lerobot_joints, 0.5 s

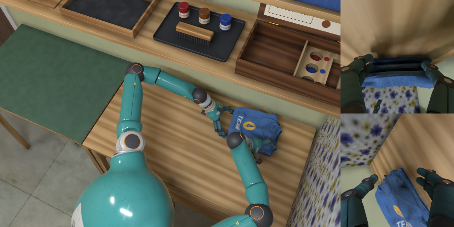R joints 131 33 -85 89 -114 85 82, 617 42 113, 60 -9 -79, -80 -11 -59, 84, tips 0 -51 145, 12 50 147, -12 51 147. L joints 103 97 -86 115 -84 30 82, 569 259 33, 49 -44 -75, 73 68 7, 105, tips 0 62 145, 12 -61 147, -12 -61 147. Torso joints 349. Base. Camera 102 -427 1506, 13 50 -86, 93 -36 -7
{"right_j1.pos": 131.0, "right_j2.pos": 33.0, "right_j3.pos": -85.4, "right_j4.pos": 88.8, "right_j5.pos": -113.8, "right_j6.pos": 85.4, "right_j7.pos": 81.8, "right_grip.pos": 67, "right_thumb_x.pos": 0.0, "right_thumb_y.pos": -51.1, "right_thumb_z.pos": 145.2, "right_index_x.pos": 11.5, "right_index_y.pos": 50.0, "right_index_z.pos": 146.9, "right_middle_x.pos": -11.5, "right_middle_y.pos": 50.6, "right_middle_z.pos": 146.8, "left_j1.pos": 103.5, "left_j2.pos": 97.1, "left_j3.pos": -85.8, "left_j4.pos": 114.9, "left_j5.pos": -83.9, "left_j6.pos": 30.0, "left_j7.pos": 81.9, "left_grip.pos": 83, "left_thumb_x.pos": 0.0, "left_thumb_y.pos": 61.6, "left_thumb_z.pos": 145.0, "left_index_x.pos": 11.5, "left_index_y.pos": -60.5, "left_index_z.pos": 146.5, "left_middle_x.pos": -11.5, "left_middle_y.pos": -60.9, "left_middle_z.pos": 146.6, "t1.pos": 348.9, "forward.pos": 0.0, "left.pos": 0.0, "turn_left.pos": 0.0}

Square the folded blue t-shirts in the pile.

{"right_j1.pos": 131.0, "right_j2.pos": 33.0, "right_j3.pos": -85.4, "right_j4.pos": 88.8, "right_j5.pos": -113.8, "right_j6.pos": 85.4, "right_j7.pos": 81.8, "right_grip.pos": 67, "right_thumb_x.pos": 0.0, "right_thumb_y.pos": -51.8, "right_thumb_z.pos": 146.1, "right_index_x.pos": 11.5, "right_index_y.pos": 50.3, "right_index_z.pos": 146.9, "right_middle_x.pos": -11.5, "right_middle_y.pos": 50.5, "right_middle_z.pos": 146.9, "left_j1.pos": 103.5, "left_j2.pos": 96.5, "left_j3.pos": -85.8, "left_j4.pos": 114.6, "left_j5.pos": -84.4, "left_j6.pos": 30.1, "left_j7.pos": 82.5, "left_grip.pos": 84, "left_thumb_x.pos": 0.0, "left_thumb_y.pos": 61.7, "left_thumb_z.pos": 145.9, "left_index_x.pos": 11.5, "left_index_y.pos": -60.8, "left_index_z.pos": 146.0, "left_middle_x.pos": -11.5, "left_middle_y.pos": -60.1, "left_middle_z.pos": 146.5, "t1.pos": 348.9, "forward.pos": 0.0, "left.pos": 0.0, "turn_left.pos": 0.0}
